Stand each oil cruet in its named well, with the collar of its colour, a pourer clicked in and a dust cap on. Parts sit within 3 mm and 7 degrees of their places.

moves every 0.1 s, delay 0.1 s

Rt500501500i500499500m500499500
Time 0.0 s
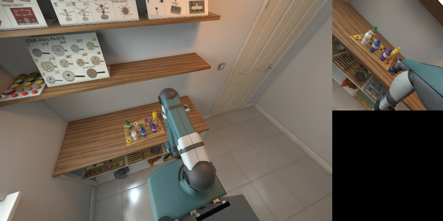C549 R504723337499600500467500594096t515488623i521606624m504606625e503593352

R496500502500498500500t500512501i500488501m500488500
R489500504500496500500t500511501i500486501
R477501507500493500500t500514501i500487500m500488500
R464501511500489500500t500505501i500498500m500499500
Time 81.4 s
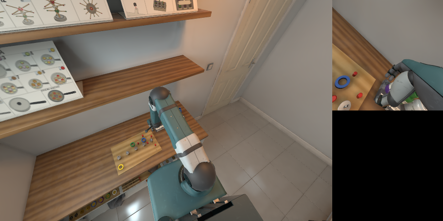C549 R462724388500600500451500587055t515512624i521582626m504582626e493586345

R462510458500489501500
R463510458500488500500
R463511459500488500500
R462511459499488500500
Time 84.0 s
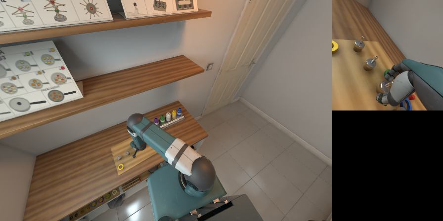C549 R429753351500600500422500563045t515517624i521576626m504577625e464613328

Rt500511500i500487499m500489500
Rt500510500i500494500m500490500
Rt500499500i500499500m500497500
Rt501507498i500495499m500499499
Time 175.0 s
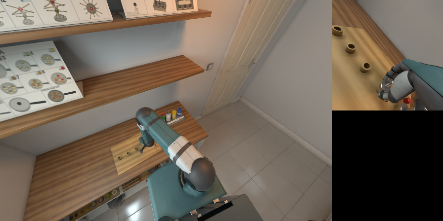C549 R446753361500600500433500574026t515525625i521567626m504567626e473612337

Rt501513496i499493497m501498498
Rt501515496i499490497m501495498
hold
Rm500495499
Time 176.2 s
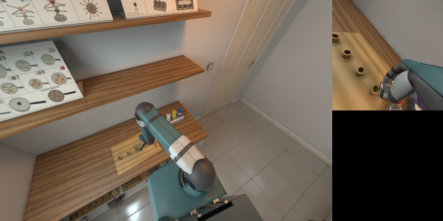C549 R448741363500600500434500575025t515527624i521566625m504567625e475601337

R538477530500511500500
R542484532500512500500
R543489533500512499500
R543490534500512499500
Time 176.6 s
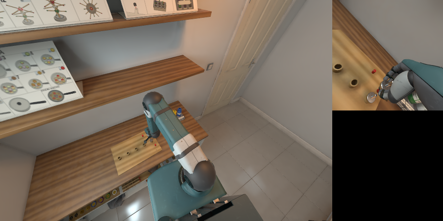C549 R462730374500600500446499584025t515527624i521566625m504567625e487590343

R544490534500513500500
R545489534500513500500
R545489534500512499500
R544490534500511499500
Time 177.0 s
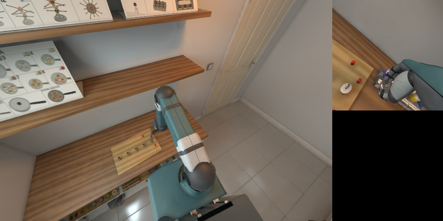C549 R480726388500600500463500593025t515527624i521566625m504567625e500587348

R544490533500511500500
R544490534501511500500
R544490535501510500500
R542490536500509499500
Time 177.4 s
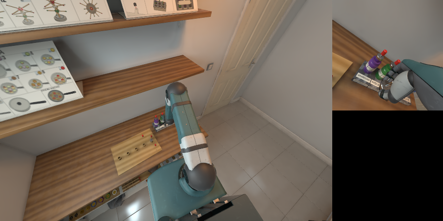C549 R498722402500600500479500598025t515527624i521566625m504567625e513584352

R538489539500508499500
R534490542500507500500
R527490546500506500500
R521491549500505500500
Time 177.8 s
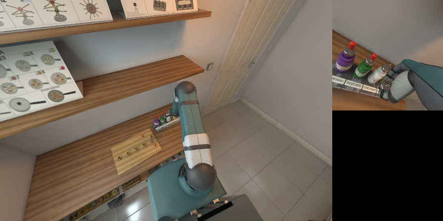C549 R514717419500600500491500600025t515527624i521566625m504567625e523585353

R516493549
R512496545501502500500
R507501531
R504505516
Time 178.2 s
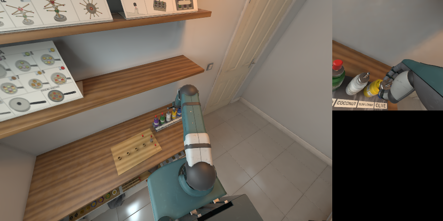C549 R521715439500600499496501600025t515527624i521566625m504567625e527593356

R502505507501500500500
R501502503
hold
hold
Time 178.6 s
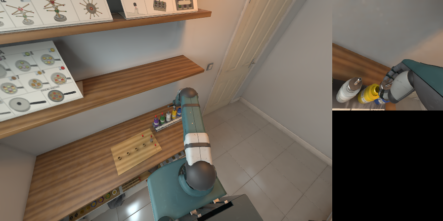C549 R522716444500600500497500600025t515527624i521566625m504567625e528597357

hold
R500500500
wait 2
R499503500
R499506499
R499508499
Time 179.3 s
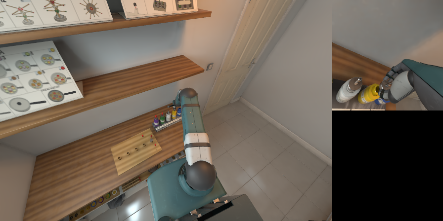C549 R521717444500600500497500600025t515527624i521566625m504567625e528597357

R500508500
R500510500
R500511500
R500510500
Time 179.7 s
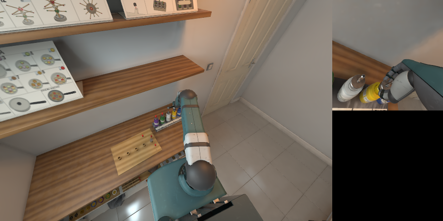C549 R521721444500600500497500600025t515527624i521566625m504567625e528601358

R500507500
R500504500
hold
hold
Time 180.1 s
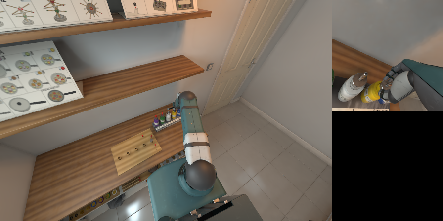C549 R521724444500600500497500600025t515527624i521566625m504567625e528603359

R500503500t501521493i500486496m500493497
R500505500t501523492i500485495m500492497
R500507499t501524492i500484495m500492497
R500509500t502524492
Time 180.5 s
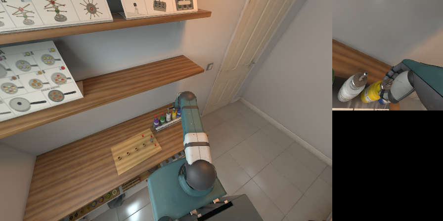C549 R521724444500600501497499600024t515528624i522566625m504567625e528604359

R500511500
R500511499
hold
hold
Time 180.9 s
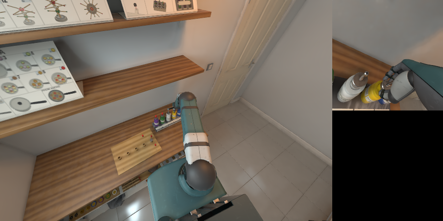C549 R521725445500600501497499600023t515527624i522565625m503566624e528605359

R500505499
R500501499
R500500499
hold
hold
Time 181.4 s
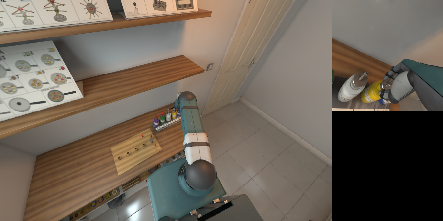C549 R521724444500600500497500600023t514527624i522565625m503566624e528604358

Rt501513497i499492498m500496499
R500500500t500499500i500499500m500499500
Rt500498500i500502500m500502500
Rt500496500i500504500m500504500
Rt500497500i500505500m500505500
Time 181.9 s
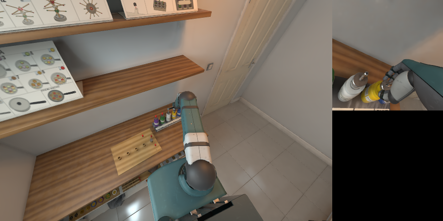C549 R521724444500600500497500600028t514525624i523567625m503568625e528604359

Rt500497500
R500498500t500495500i500505500m500505500
R500492500t501495500i499505500m501504500
R500484500
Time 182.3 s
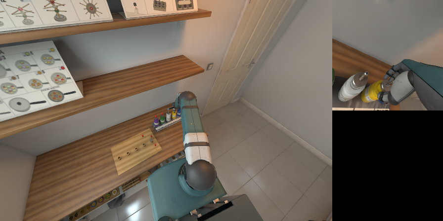C549 R521724443500600500497500600038t514521624i523573625m503574625e528604359

R500472499m501502500
R500464496
R498470485
R495484471499499500500
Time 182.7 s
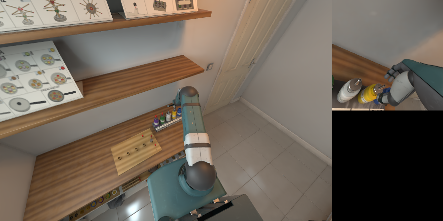C549 R521712442500600501497499600043t515518624i522576625m504576625e528594357

R492498459499498500500
R489508453499498500500
R485514451500497500500i499501500
R481517453500495500500
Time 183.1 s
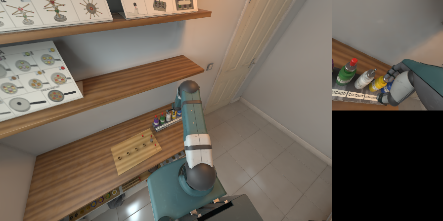C549 R517712425500600500494500600043t515518624i522576625m504576625e526583353

R475518456499494500500
R469518459499493500500
R464518462499492500500
R461518465499491500500
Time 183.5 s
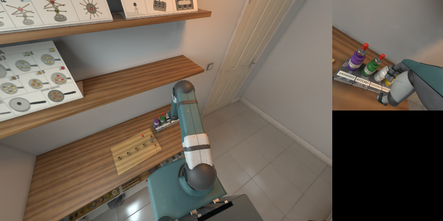C549 R507719406500600500485500599044t515518624i521576625m504576625e520582352

R459517467500490500500
R458517468500489500500
R458517467500489500500
R457517468500489500500
